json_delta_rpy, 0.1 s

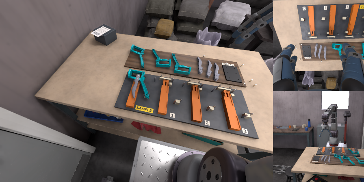R 698 -100 278, 0 0 -100, 0 100 0, 126, tips 18 -74 147, 18 74 147, -18 74 147, -18 -74 147. Base. Head 13 56. Camera 301 206 468, 54 13 -83, 23 -97 0

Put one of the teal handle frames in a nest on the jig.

{"arm": {"position": {"x": -0.4, "y": -0.1, "z": -8.7}}}
